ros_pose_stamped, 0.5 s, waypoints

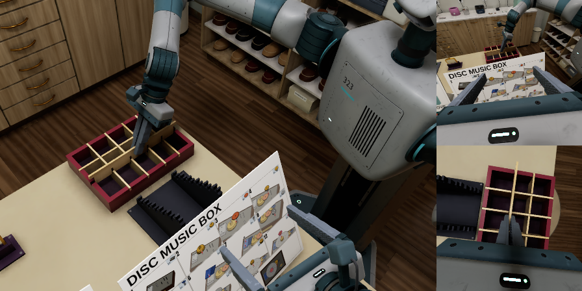R 591 -288 74, 38 11 -92, 29 -96 0, 4. L 518 173 321, 1 -86 -51, -99 -8 11, 128. Camera 759 383 906, -35 -54 -77, -88 47 7
right_pose: {position: {x: 0.5913, y: -0.2884, z: 0.0744}, orientation: {x: -0.968, y: -0.143, z: -0.203, w: 0.029}}
right_gripper: {position: 0.0038}
left_pose: {position: {x: 0.5178, y: 0.1725, z: 0.3206}, orientation: {x: 0.656, y: -0.570, z: 0.330, w: 0.370}}
left_gripper: {position: 0.1280}

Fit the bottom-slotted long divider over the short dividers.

right_pose: {position: {x: 0.5912, y: -0.2880, z: 0.0599}, orientation: {x: -0.968, y: -0.143, z: -0.203, w: 0.030}}
right_gripper: {position: 0.0000}
left_pose: {position: {x: 0.5177, y: 0.1724, z: 0.3207}, orientation: {x: 0.655, y: -0.570, z: 0.330, w: 0.369}}
